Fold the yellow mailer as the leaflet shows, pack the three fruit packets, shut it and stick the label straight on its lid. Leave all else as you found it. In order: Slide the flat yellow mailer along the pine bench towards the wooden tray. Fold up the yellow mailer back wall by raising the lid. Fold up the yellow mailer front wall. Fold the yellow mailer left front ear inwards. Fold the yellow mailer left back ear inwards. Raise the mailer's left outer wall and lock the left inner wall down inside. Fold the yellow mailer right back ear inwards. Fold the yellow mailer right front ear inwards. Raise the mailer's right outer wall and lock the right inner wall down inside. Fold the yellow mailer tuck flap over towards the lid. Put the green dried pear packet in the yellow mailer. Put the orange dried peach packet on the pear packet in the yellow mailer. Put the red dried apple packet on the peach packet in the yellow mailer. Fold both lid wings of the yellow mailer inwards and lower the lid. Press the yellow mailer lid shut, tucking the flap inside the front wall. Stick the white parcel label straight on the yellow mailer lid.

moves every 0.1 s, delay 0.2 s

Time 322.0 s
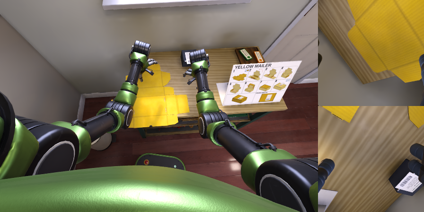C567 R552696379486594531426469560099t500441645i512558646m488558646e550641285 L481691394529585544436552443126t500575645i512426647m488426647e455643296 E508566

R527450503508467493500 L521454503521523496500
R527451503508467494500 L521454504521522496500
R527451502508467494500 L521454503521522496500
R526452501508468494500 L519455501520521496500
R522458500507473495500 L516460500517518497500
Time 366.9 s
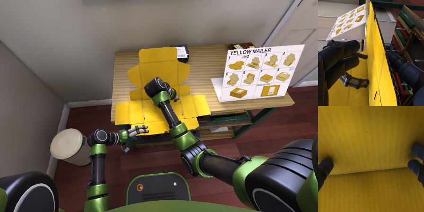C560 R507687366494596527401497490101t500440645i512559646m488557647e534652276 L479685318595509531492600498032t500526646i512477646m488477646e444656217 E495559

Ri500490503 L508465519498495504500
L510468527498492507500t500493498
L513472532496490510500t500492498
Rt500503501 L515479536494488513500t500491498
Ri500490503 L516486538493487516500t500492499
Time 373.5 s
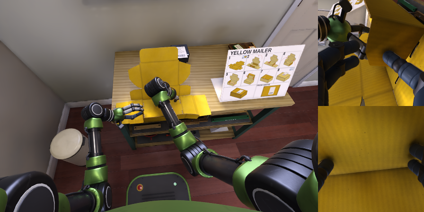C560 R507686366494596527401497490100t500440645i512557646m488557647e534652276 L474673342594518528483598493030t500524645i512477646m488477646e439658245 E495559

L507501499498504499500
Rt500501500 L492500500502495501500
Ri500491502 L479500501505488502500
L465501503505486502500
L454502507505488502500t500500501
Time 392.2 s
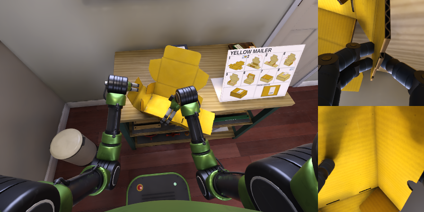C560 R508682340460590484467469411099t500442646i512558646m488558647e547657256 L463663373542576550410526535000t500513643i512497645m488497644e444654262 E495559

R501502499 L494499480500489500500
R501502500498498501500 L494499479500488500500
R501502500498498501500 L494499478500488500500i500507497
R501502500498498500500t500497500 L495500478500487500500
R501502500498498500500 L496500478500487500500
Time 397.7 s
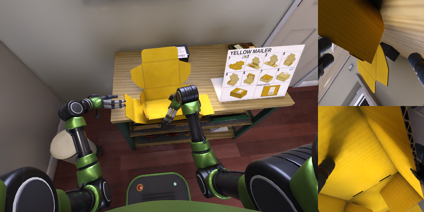C560 R510682342462591483475472407099t500442646i512558646m488558647e548657258 L444668355587535535451549572100t500560646i512442647m488442647e437657246 E495559

L526507519497508498500
L528501521496506494500
Rt500495499 L529499521496504490500i500504501
L530499520496503488500
Rt500497500 L530499519496502487500i500506501
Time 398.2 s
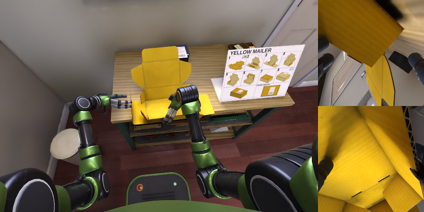C560 R509682342462591483475472407102t500439645i512558646m488558647e547657258 L454672361593531521465553577102t500560646i512438646m488442647e435656255 E495559

Rt500498500 L529500518496502488500i500507501
Rt500499500 L528501516496503488500
L527501515496504488500i500508501
Rt500500501m500499500 L526502513496504486500
Rm500499500 L524502510497505485500
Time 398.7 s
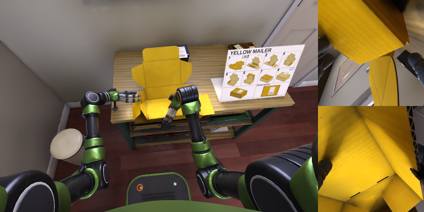C560 R509683342462591483475472407103t500439645i512558646m488559647e547657258 L465672368598515516478563575101t500560646i512440646m488442647e434654263 E495559

Rt500500501 L523503508497505484500
Rt500500501 L518502506498504486500i500505501
Rt500501501 L514502504499503489500
hold
Rt500501501m500499500
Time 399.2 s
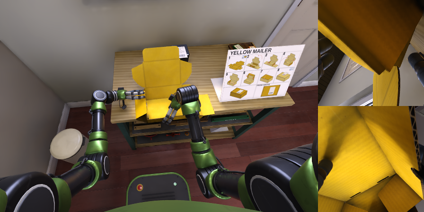C560 R509682342462591483475472407102t500439645i512558646m488559646e547657257 L475672371599494508498569573100t500560646i512443647m488442647e434652270 E495559

hold
Rt500502501 Li500503501
hold
Li500502500
L499499501499501501500
Rt500503500 L497498502497503503500
L493495504494506506500
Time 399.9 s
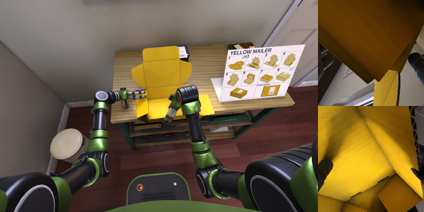C560 R509682342462591483475473407102t500439645i512558646m488558646e547657257 L475672372599492508500569573100t500560646i512443647m488442647e434652271 E495559

Rt500503501m500499501 L487492506491510510500i500502500
Rt500504501 L483491506490513513500
Rt500504502m500498501 L479491505492514515500
L477495501499513515500i500501500
L475500496508510514500
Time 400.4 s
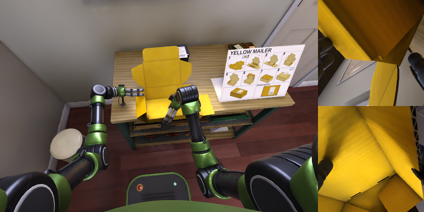C560 R509683342462591483475472407102t500440645i512558646m488559647e547657257 L471670373600503497500575566100t500560646i512443647m488442647e432647280 E495559

L475505491517508512500
Rt500504501m500498500 L476508489523507511500
L479511488526506510500i500499500
Rm500498500 L484511489528504509500
Rt500505502 L489511490528502508500
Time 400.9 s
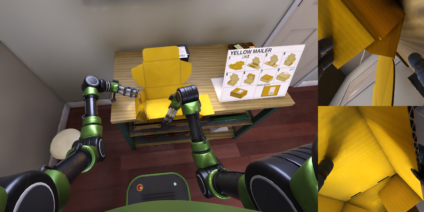C560 R510682342462591483475472407101t500440645i512558646m488558647e547657257 L461671371597522486496564577100t500560646i512444647m488442647e429647280 E495559

L494511491527501507500i500499500
Rm500499500 L500510493524499506500
L506508496519497504500
L511505498511497501500
L516502501502498498500
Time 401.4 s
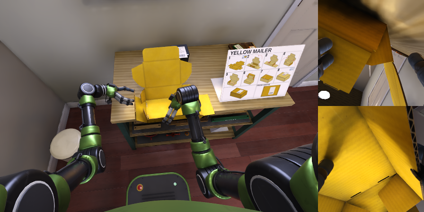C560 R510682342462591483475472407100t500440646i512558646m488557647e547657257 L457676367593536495493531595100t500560646i512442647m488442647e431652270 E495559

Rm500500499 L518499503494500495500
Rt500506501 L520497505489501494500m500501500
Rm500501500 L520496506488503495500
L520495506488504496500m500503500
L519495506489505497500
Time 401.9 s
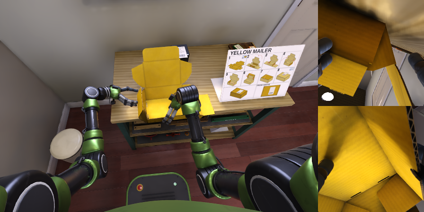C560 R510682342462591483475473407100t500441646i512558646m488557646e547657257 L464677368595532495494532594101t500560646i512442647m488440646e432651271 E495559

L519496505490506498500
L519497505492506498500
Rt500504501 L518497505493506498500m500499500
L516498504495506498500m500499500
L512498503496504498500
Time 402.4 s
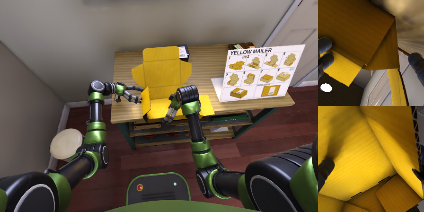C560 R510683342462591483475472407100t500442646i512558646m488559646e547657257 L471675370595527484503545589101t500560646i512441646m488443646e433648279 E495559

L508499502498503499500
Rm500498501
L502500500i500502501
Rt500503501
hold
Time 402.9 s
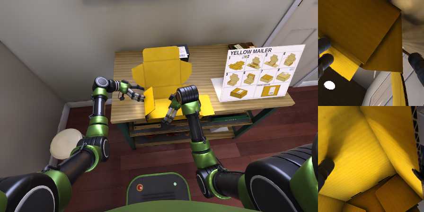C560 R510683342462591483475472407100t500441645i512558646m488559647e547657257 L475674371594524477508549587101t500560646i512441646m488442646e433645283 E495559

Rm500498500 Li500503500
R499508496495501501500 L501500499t500497500i500505500m500505500
R497508497495506501500 L502500497499500500500t500489500i500512500m500512500
R495508497495511501500 L502499494498500500500t500489500i500513500
R494508497494514501500t500503502 L503499491497500500500t500491499m500505500
R494508497494514501500 L503498488497500500500t500502499i500506500m500503500
R495508497 L503498486497500500500t500495500i500505501m500505500
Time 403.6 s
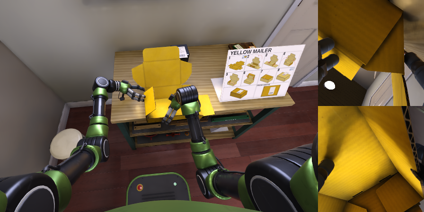C560 R509683342461591486469472409099t500441645i512558646m488557647e547657256 L475674370594523477509550586083t500551646i512448646m488452646e434646282 E495559

R497509497 L503497485497500500500t500482499i500513500m500515499
R498509497495502501500 L504497486497500499500t500470496i500520499m500522498
L504498488497500499500t500479498i500514500m500514499
Rt500501500m500499500 L504500491t500485498i500516499m500513499
Lt500492499m500506500
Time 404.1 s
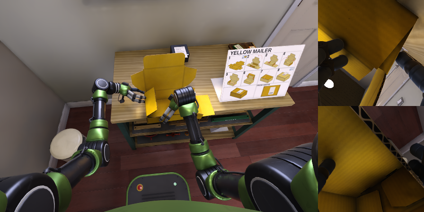C560 R508682343460591490459472413098t500443646i512558646m488558647e547657256 L476673365595522476509554584050t500532644i512461646m488469645e434648278 E495559

Rt500499500 Lt500497500i500509499m500502500
Lt500498500i500506499m500499500
Rt500498500 Li500505500
Rt500497500 Lt500499501i500504500m500497501
Rm500497501 Lt500500501m500498501
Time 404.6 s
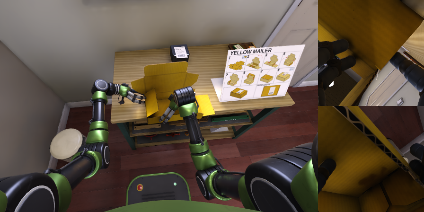C560 R508683343460591490459472413098t500443646i512558646m488559646e547657256 L476673364595521476509555583048t500533644i512463646m488472646e434649278 E495559

Rt500497500
Rt500496500 Li500503500m500499500
Lt500501500m500497500
L503501499t500502500i500501501m500495500
Rt500496500 L503500500m500495500
Rt500495500 L502499500499499500500
L502498501498498501500
Rm500497500 L502497502497497501500
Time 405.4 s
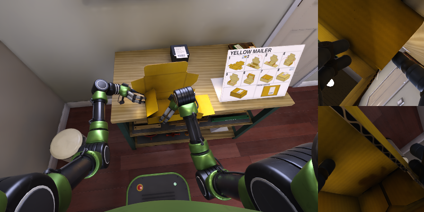C560 R508683343460591489459472413099t500442645i512558646m488558647e547657257 L476673364595521475509555583055t500537645i512464646m488465646e434648278 E495559

Rt500495500 L503497502496495501500
Rt500495500 L502498501497492501500
L501499501499488501500
L498499501500484503500i500502500
Rm500500501 L496499501500478505500
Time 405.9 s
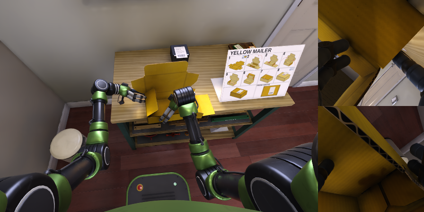C560 R508682343460591490459472413101t500439645i512558646m488556647e547657257 L476672365596522483501558581056t500537645i512464647m488465646e435650275 E495559

Rm500501500 L494499501499474507500
Rm500502500 L493500499498472508500
Rt500501501 L494499499497474508500
Rt500503501 L495499498497478507500i500504500
Rt500504502 L497499499498483505500
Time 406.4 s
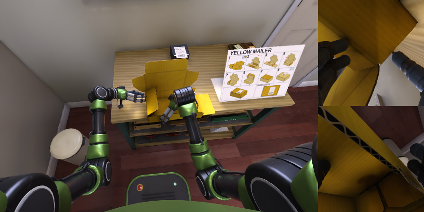C560 R507682343460591490459472413105t500436645i512558646m488557647e547657257 L473672365595530512472559576056t500537645i512462647m488465646e437655261 E495559

Rt500505502 Li500504500
Rt500506502 Li500504500
Rt500507502 Li500503501
hold
Rt500508502
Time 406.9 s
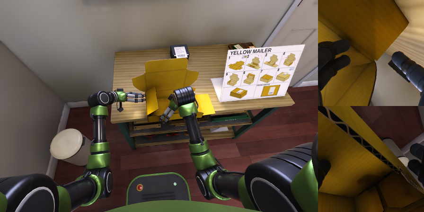C560 R507682343460591490459473413104t500437645i512558646m488558647e547657257 L471672365591534524459559570055t500537645i512465647m488465646e438656255 E495559

Rt500509502
Rt500510502 L502501499499501500500i500502500
R498509496494501503500 L503501497498502500500
Rt500510502 L505502493495505500500i500501500
Rt500510502 L506502490493507499500
R498509496495500502500 L507503488491508499500i500498501
L508503487489507500500i500496501
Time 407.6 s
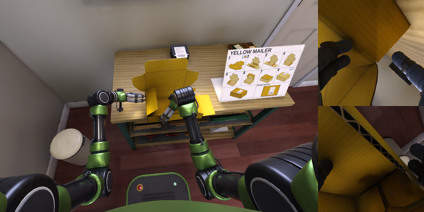C560 R507682343460591491457472414100t500441645i512558646m488558647e547657257 L472672363592534519463562569053t500537645i512469646m488465646e438656256 E495559

L509502488487503502500i500494501
Rt500507501 L511501490484498505500i500491502
Rm500498500 L512500493484491508500i500489502
L514500495484486512500i500486503
Rt500505501m500497500 L515499496487481514500i500484504
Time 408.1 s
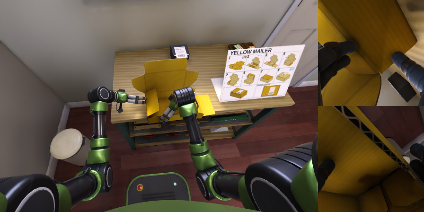C560 R508683343460591491457473414099t500443645i512558646m488560646e547657256 L474672359591540510462573557051t500537645i512474644m488465646e438655259 E495559

Rt500503501m500496500 L515500497488479516500i500482504
Rt500502502m500496501 L515500496490478518500i500480504
Rm500496501 L515501495491478519500i500479503
Rt500501502m500496501 L515502494491478520500i500478503
Rt500501501m500495501 L515503493491478520500i500478503
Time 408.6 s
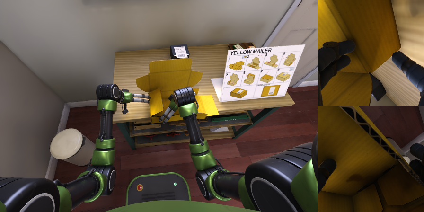C560 R508683343460591491457472414098t500444646i512558646m488560646e547657256 L477672358576560525435569531052t500537645i512470645m488465646e442656258 E495559

L515506492491478518500i500479502
Rt500502501 L514509490491478516500i500480502
Rt500502501m500496501 L512511489492479515500i500482501
L512513487493482514500
L512516485495488514500i500488501
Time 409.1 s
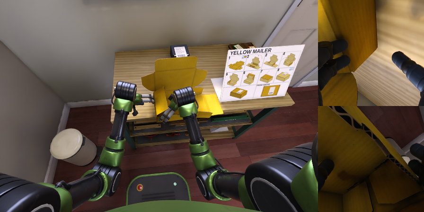C560 R508683343460591491457473414100t500441646i512558646m488558647e547657257 L480673355551578536416554501058t500537645i512459647m488465646e446655260 E495559

L511515487497493513500i500490501
L508511489499497510500i500491501
Rm500498500 L506508491499499508500i500493500
Rm500499500 Li500496500
Rt500504501 L504504497i500499499
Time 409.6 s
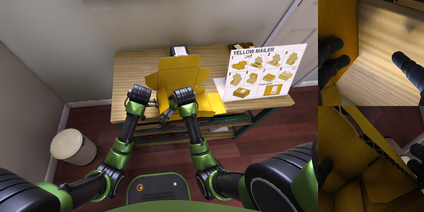C560 R507682343460591491457473414100t500440646i512558646m488556647e547657256 L482678350535586537410541489059t500537645i512456649m488465646e449655258 E495559

L503503499i500499499
Rm500500499 Li500500499
Li500500499
Li500500499
L502501500501501500500i500500499
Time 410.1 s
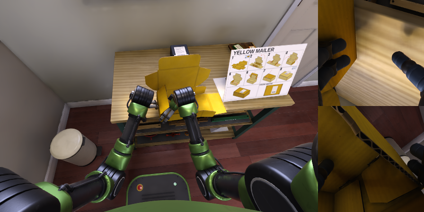C560 R507683343460591491457473414100t500441645i512558646m488557646e547657256 L483679349533587537409539489057t500537645i512461647m488465646e449655257 E495559

Rm500500501 L501501500503504500500
L500501500506508498500i500499500
R498508496m500500501 L499502499510514497500i500499500
R499508496494498503500 L499502499513518495500i500500501
R500508496494496504500 L500502500515522494500
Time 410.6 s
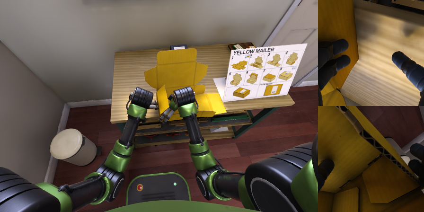C560 R507683343460591491457473414100t500441645i512558646m488558647e547657256 L483679349537584539409541498056t500537645i512463646m488465646e447656254 E495559

R502507496494493505500 L501501500516523494500
R503507496494491506500 L503500500517524494500i500501500
R504507496493489507500 L503500500517524493500
R505507496492487507500 L504500500517524493500
R506506497491486507500t500502501 L503500500517523493500
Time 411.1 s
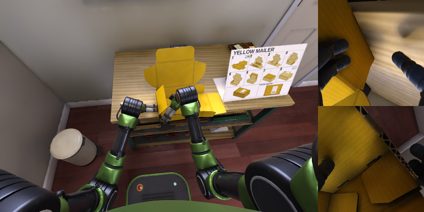C560 R509682343457589486466470411099t500442646i512558646m488558647e547657257 L484679350557572540418545535055t500537645i512464647m488465646e442658243 E495559

R507506497490485507500t500501501 L504500500517523493500m500497501
R507506497490484508500 L504499500517523493500
R507507497491484508500t500499500 L504499499517524493500m500496501
R507508497492485508500t500498500 L505498499517524493500
R507508497494486508500t500496500 L505498499517523494500m500495500
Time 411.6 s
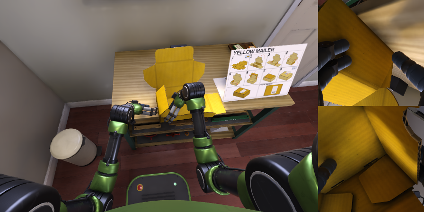C560 R512681343454584471489462408095t500445646i512558646m488558647e548657262 L486679349577555531443539572054t500537645i512464647m488467646e440658236 E495559

R506509496495488510500t500495500 L506498499517523494500m500494501
R506509496496490511500t500494500 L507497499517523494500m500493501
R505510496496493512500t500492500 L507496500516523493500m500492501
R504510496497496513500t500491499 L507496501515523492500
R502510496497499512500t500490499 L507496502511521491500m500491501
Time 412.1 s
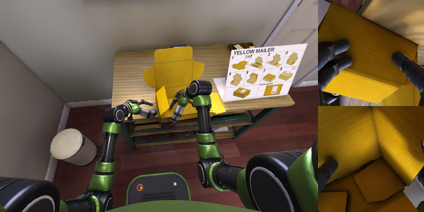C560 R515681343448578464506462408095t500446646i512558646m488558647e549656264 L488678349588544517469526592054t500537645i512464647m488468646e440658237 E495559

R502510496497501511500t500489499 L506496503504517490500
R501510496496502509500t500489499 L504494504495511488500
R500510496495501506500t500490499 L502494503486507486500t500499500i500501500
R499509495495500504500t500491498 L501494503480503485500t500495499i500504499m500504499
L501494503477500485500t500491499i500507499m500509499
